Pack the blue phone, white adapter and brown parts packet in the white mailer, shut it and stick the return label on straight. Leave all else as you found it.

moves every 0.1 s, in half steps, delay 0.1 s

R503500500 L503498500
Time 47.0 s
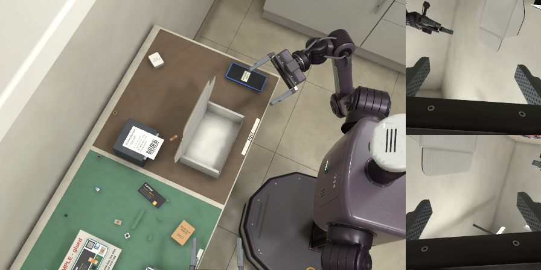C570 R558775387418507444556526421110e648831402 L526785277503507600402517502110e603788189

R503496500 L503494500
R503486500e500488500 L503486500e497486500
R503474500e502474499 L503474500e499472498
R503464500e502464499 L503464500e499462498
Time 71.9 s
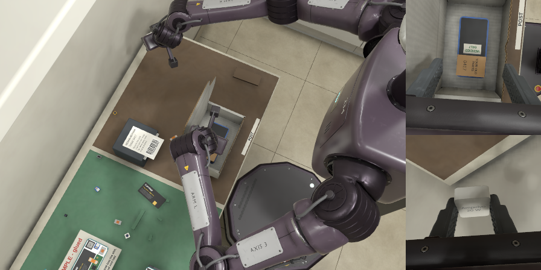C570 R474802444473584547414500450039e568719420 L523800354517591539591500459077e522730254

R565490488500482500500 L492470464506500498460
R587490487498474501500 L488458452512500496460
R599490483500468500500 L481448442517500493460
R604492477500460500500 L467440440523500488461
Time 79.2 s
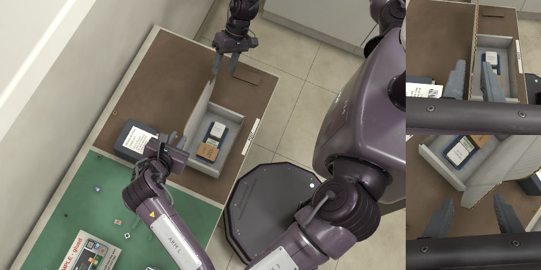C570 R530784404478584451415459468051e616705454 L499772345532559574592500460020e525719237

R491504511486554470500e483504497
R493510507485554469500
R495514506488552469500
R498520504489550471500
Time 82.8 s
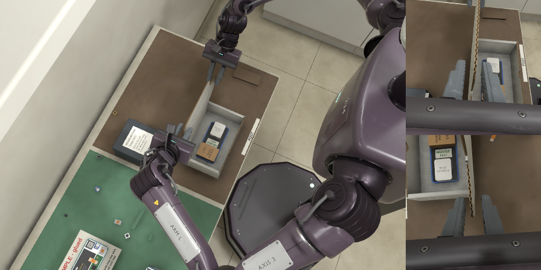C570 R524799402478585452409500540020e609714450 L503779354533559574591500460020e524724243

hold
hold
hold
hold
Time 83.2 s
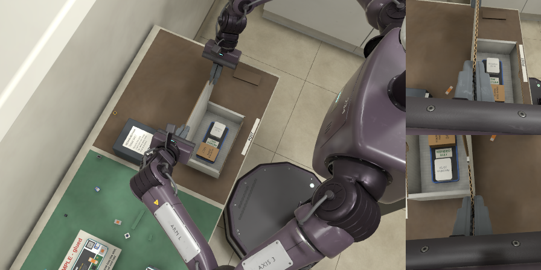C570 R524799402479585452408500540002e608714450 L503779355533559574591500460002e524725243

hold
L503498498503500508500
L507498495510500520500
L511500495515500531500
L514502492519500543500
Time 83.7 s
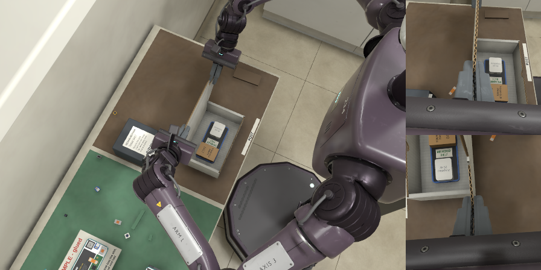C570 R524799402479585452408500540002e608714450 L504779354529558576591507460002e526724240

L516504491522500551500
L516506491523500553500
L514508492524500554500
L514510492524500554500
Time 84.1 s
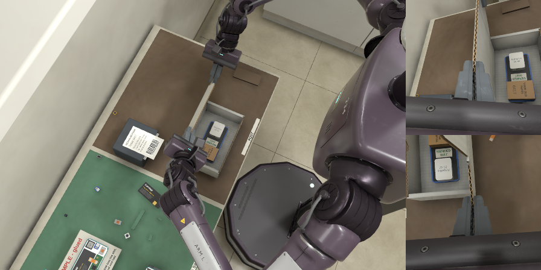C570 R524798402478585452408499540002e609714450 L507780353509552585582544464002e535723229

L513512493524500554500
L514512495524500554500
L511514495524500554500
L509516496524500554500e520530508
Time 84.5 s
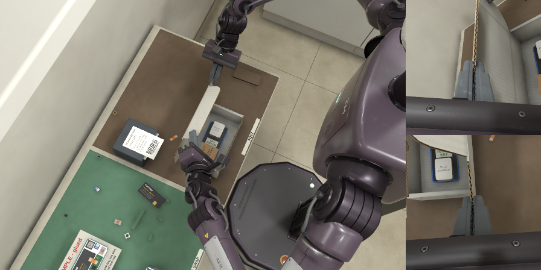C570 R524799402478585452408499540002e609714450 L510782352490536593556579476002e542723224

L508516497524500554500e516536516
L506516498524500554500
L504518499524500554500
L503516500522500551500
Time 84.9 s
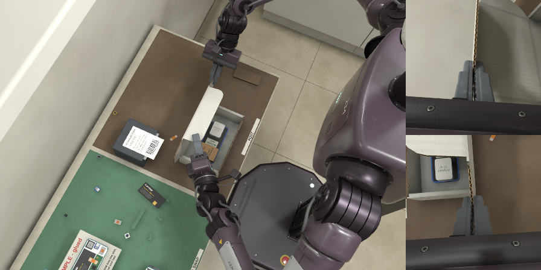C570 R524799402478585452409499540002e608715450 L511786351480511597518598492002e547730226

L501516502520500549500
L500516503521498546500
L500514503519498543500
L497512502516500540500
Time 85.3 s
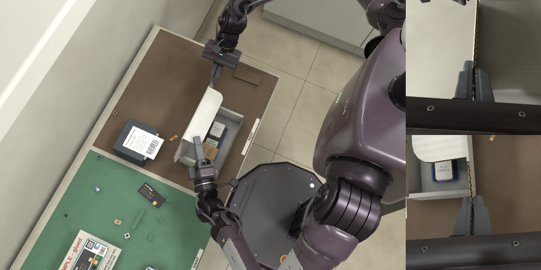C570 R524799402478585452409499540002e608715450 L511789351480486597480597510002e550741234

L497510502514500534500
L497508502513500528500
L498506501508498519500
L501502502503498508500
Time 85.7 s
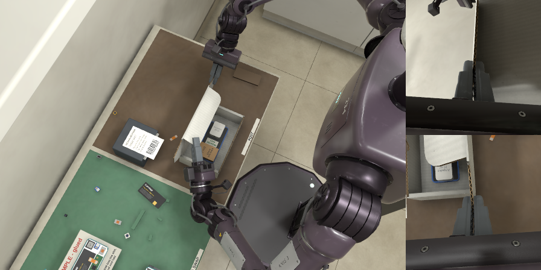C570 R524799402478585452409500540002e608715450 L510792351486471595455587521002e551748243

hold
L502500499500500500500
hold
hold
hold
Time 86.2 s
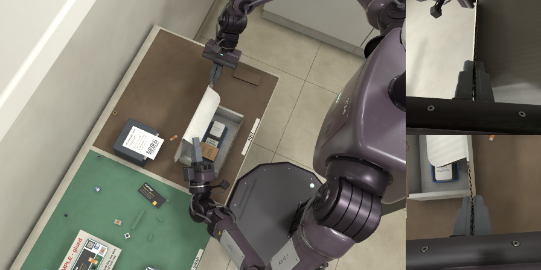C570 R524799402478585452409499541002e609715450 L510792352487468594451585522002e552749245

hold
R502500496
hold
hold
L500498500500500500518
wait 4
L502500499
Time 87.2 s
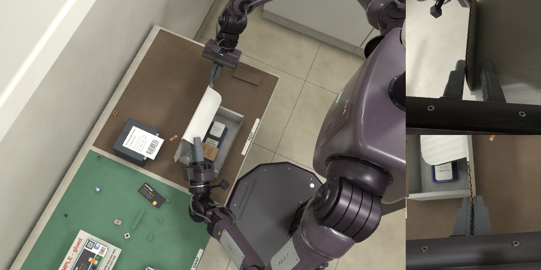C570 R524799402478585452409499541002e608715450 L510792352487469594451585522020e552749245

L504506482
L508516453
L507520434493504490500
L501514436482512471500
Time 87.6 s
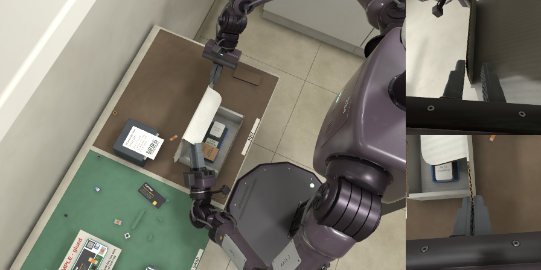C570 R524799402478585452409499540002e608715450 L511794346487469594452585521020e553749243

L490500451474518457500
L483488470470518450500
L480480482467516450500
L477476489464512450500
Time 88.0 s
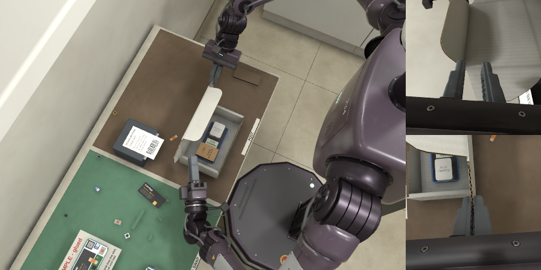C570 R524799402479585452409500540002e608715450 L508794336493493599485599506020e548736230

L477478492463508448500
L480480492463506448500
L481482494462502451500
L481484494461498452500
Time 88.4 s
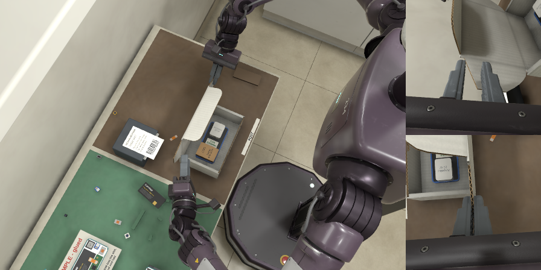C570 R524799402479585452409500540002e608715450 L503789335501522598524595478020e541721223

L484486494460494450500
L485488493459490453500
L485490493457488454500
L487492495457484454500
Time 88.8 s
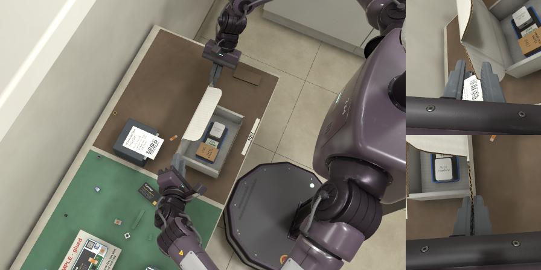C570 R524799402479585452409500540002e608715450 L499787333509549587557569455020e537713222

L487496499455480458500
L487500499455478461500
L490506503454476464500e453508551
L493514505453474465500e449514563
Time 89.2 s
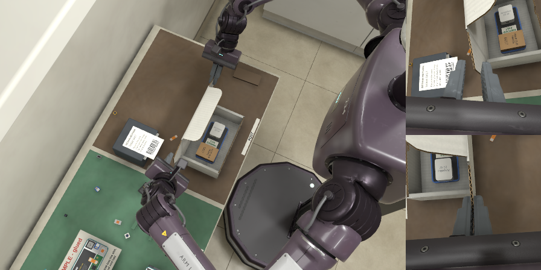C570 R524799402479585452409500540002e608715450 L495786333516571568581530450020e530714228

L501528512459476473500
L509544523470482482500
L514548527483490490500
L513540522
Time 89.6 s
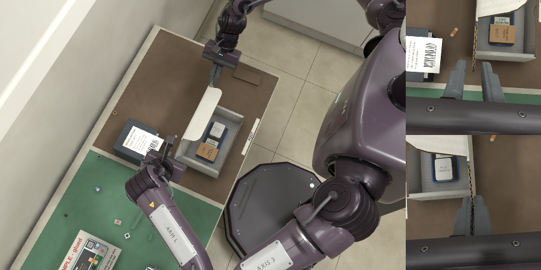C570 R524799402479585452409500540002e608715450 L495794337521584550591502459020e522718241

L509526513
L505510504500500500500
hold
hold
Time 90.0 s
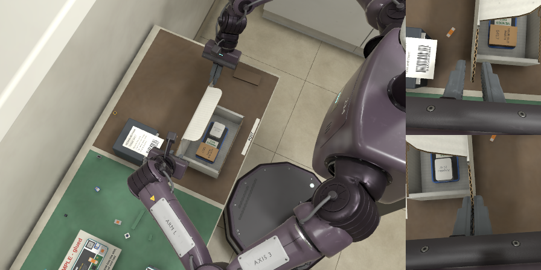C570 R524799402479585452409500540002e608715450 L497799340522585549591500459020e521722245

hold
L502500499500500500480
hold
hold
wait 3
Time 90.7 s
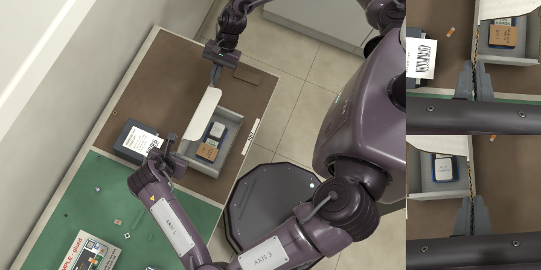C570 R524799402479585452409500540002e608715450 L497799340522585549591500459003e521722245

R508500497500508503500 L508498497502490503500
R515500494501526509500 L515500494503474508500
R523502491503538510500 L524500493504462509500
R525502487501542512500 L529500492507458510500
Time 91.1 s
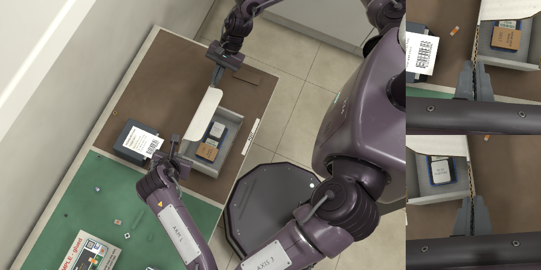C570 R526799401470585456414496552002e613715451 L498799339512584552596504472002e524722241

R522502487501542512500 L525502494509458509500
R518502487499544513500 L520502498507456507500
R515504487498544511500 L519502499509456506500
R514504485496542508500e523502498 L519502499508458504500
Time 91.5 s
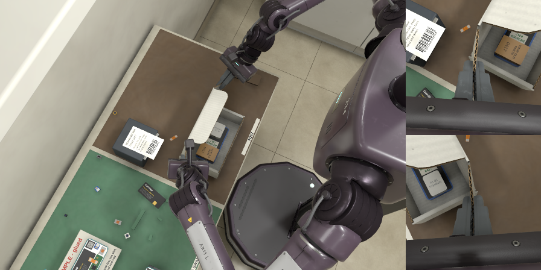C570 R530799398450581470436489576002e627715452 L503799338488581557599511505002e533721230

R512504486496542508500 L520502500508458501500
R511504485496542508500 L518502502508458501500
R511504485495542506500 L520504503508458501500
R508502484495542506500 L516502506510458500500
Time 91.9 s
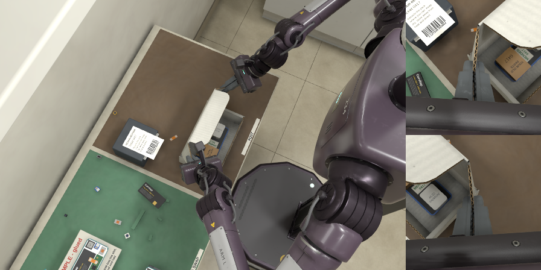C570 R533800395438577487465488593002e632717451 L507800338468577555592512537002e539723226

R506502484495540506500 L515502507509460499500e514530512
R504502485495540506500 L514500510509460499500e511534519
R501502484492542506500 L514500510509458499500
R501502484492542506500 L514500510509458499500
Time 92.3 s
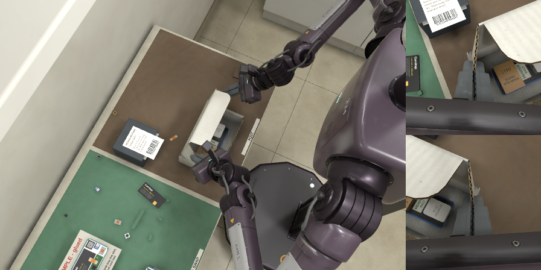C570 R534800392434575504497492600002e632724447 L510801339452574546575508565002e542729228

R503504483494536509500 L514504510511464502500
R507508483499528516500 L517506507513472508500
R510510483502524520500 L518508504514476512500e530552542
R511512485503522525500e481562442 L520512503517476517500e544556545
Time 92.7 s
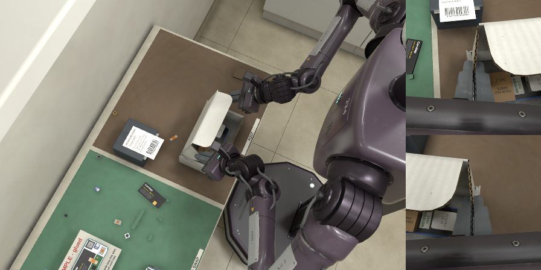C570 R535802389431569521524496597002e627735441 L513802341438569538555504583002e546740236

R513516483502524530500e499570427 L524516503521476522500
R517520483504520534500e519566420 L524520500521480526500
R517524486508514539500e535554421 L523522498522486531500e563538533
R516526488512508541500e540542425 L519526496520492535500e576532524
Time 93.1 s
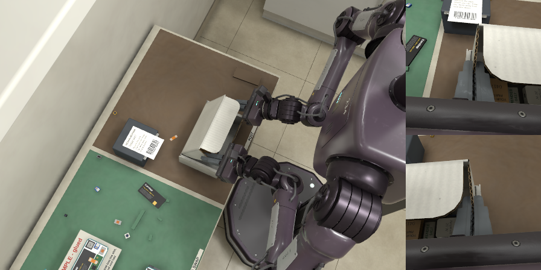C570 R538806386421551535541500591002e626749425 L518806341421551535540499592002e556751246

R516528491515502538500e538534429 L518528494518496539500e576526524
R513520493513500528500e526522450 L514520495511500526500e551516520
R507508495 L508508497505500511500
hold
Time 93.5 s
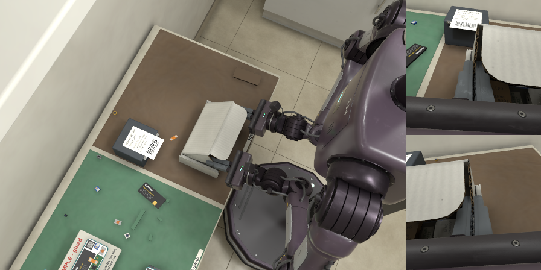C570 R541811384413528541543502590002e633756411 L521811340411527537538497592002e571757251

hold
R499498498501498502514
hold
R502498499
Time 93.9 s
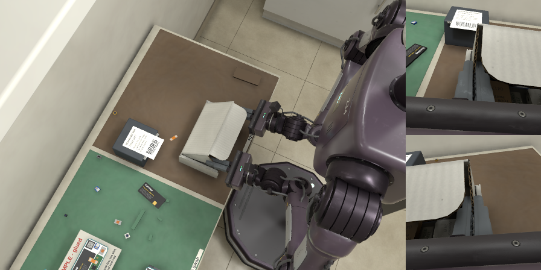C570 R541811384413528540542502591002e634757411 L521811340411528537538497593002e572757251

hold
hold
R522492489499500498500e523500494
R551484476499498496500e553496489
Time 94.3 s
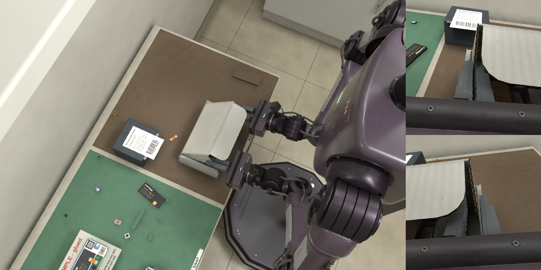C570 R541811384413527540542502591016e634757411 L521811340411528537538497593002e572757251

R570478467505488479500e573480506
R567472467510476459500e566464534
R552470470510468449500
R536472474510462449500
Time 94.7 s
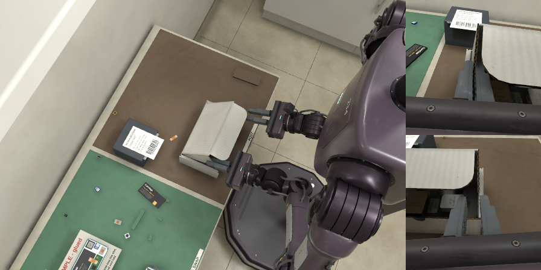C570 R555805377416545531530490595016e647752413 L521811339411528537538497593002e572757251

R519472479508458450500
R510472480507458451500 L500498500
R503476483505464462500
R497482490501472474500e479468547
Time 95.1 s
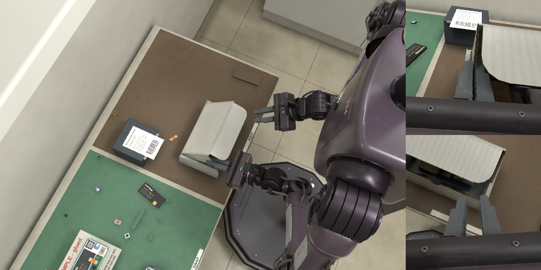C570 R559799372432573511494480598016e648743426 L521811340412528537538497592002e571757251

R495488493500478483500e477466546
R495490493498482484500e484466539
R496488491498482484500e492466533
R493486490500482486500e497472524
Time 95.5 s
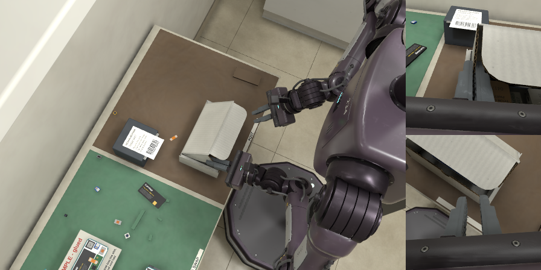C570 R557797371443582500475482595016e644737436 L521811340412528537538497592002e571757251

R493490493499484488500e506488508
R491492491497484490500e511510487
R493494493497484490500
R493496493499484488500
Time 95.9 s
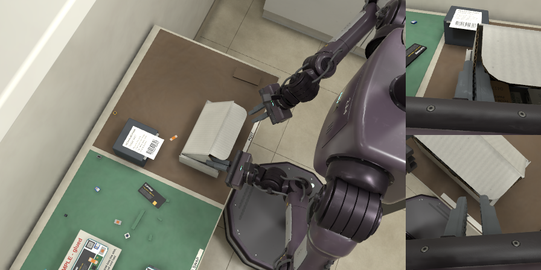C570 R555794370450586493462485591016e645734438 L521811340412528537538497592002e571757251

R494496495499484488500
R493496497499486488500
R490496497499486488500e453550455
R475492496498480487500e411538475
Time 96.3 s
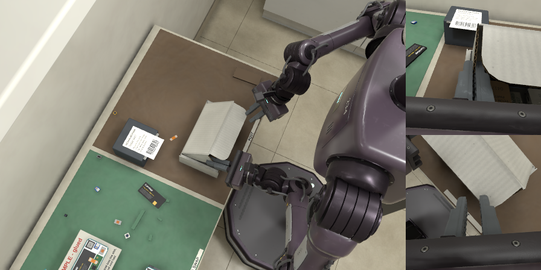C570 R552793370458590487451490587016e643744428 L521811340412528537538497592002e571757251

R459490495497474485500e373504515
R450490496496474483500e360464548
R440492501497478485500e370444549
R413496506499488491500e381440533
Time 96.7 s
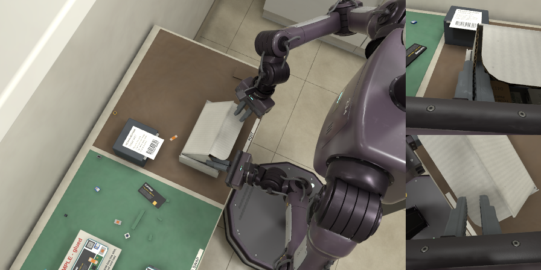C570 R542791369471593479436498577016e619745430 L521811340412528537538497592002e571757251

R391508506e390440517
R384522507e402448501
R402538504e430474484
R445556495
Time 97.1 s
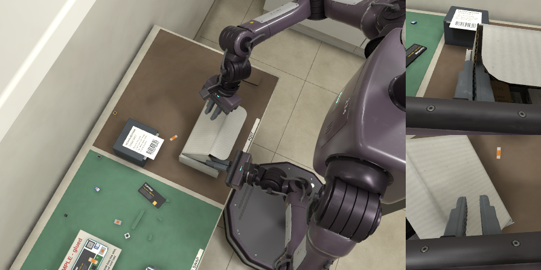C570 R519795371475594477434500575016e595733434 L521811340412528537538497592002e571757251

R485562489
R512552489
R520534490
R514516495
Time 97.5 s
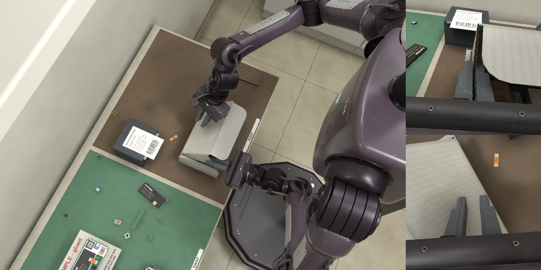C570 R516807369474594477434500575016e592735431 L521811340411528537538497593002e572757251

hold
hold
L501498502501500502514
hold
hold
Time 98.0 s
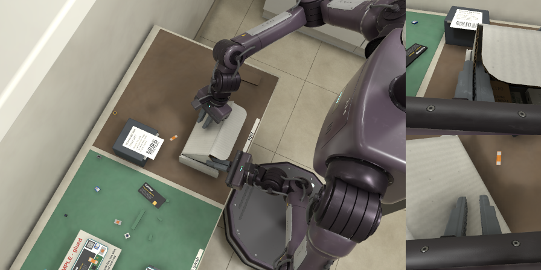C570 R516807369474594477434500575015e594736431 L521811340411528537538497593002e572757251

hold
hold
hold
L511496495
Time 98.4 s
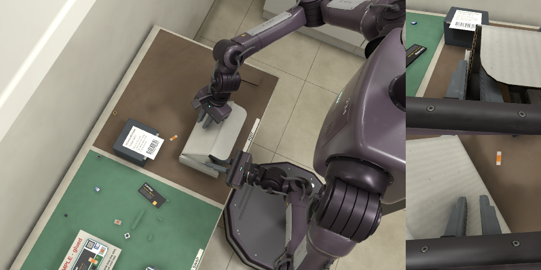C570 R516807369474594477434500575016e594736431 L521811340411527537538497593016e572757251

L533490484e533494481
L558482478494504495500e558486464
L576472485481512484500e559474448
L573464499470520475500e534472451
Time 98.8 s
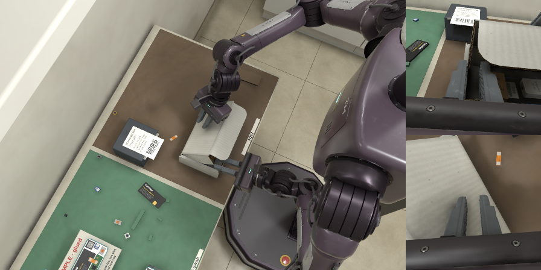C570 R516807369474594477434500575015e594736431 L530808337413532538540500592016e579756247

L556462516465524471500
L540464528463528470500
L533468533462532468500
L530470532465534468500
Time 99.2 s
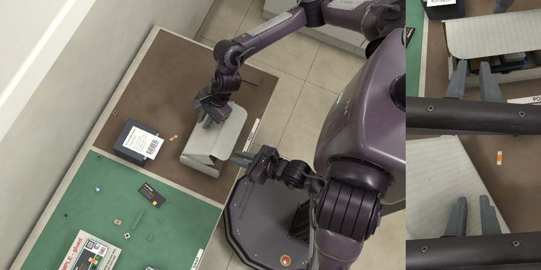C570 R516807369474594477434500575016e594736431 L541800341432561541558512580016e582751239

L528472532468536466500
L520476532470538465500
L514480537473540465500e463526551
L506484540475538469500e482526557
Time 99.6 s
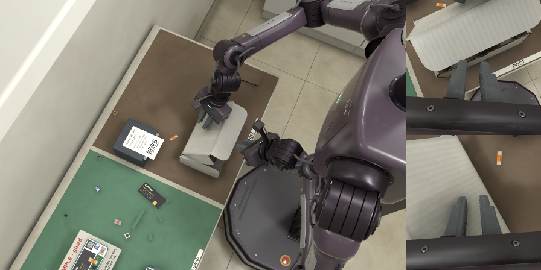C570 R516808369474594477434500575015e594736431 L546795348462584538581511557016e580755245

L496486540480534472500e525526573
L493490532487526478500e542524573
L499496516493514487500e526512543
L502498503498504497500e509504516
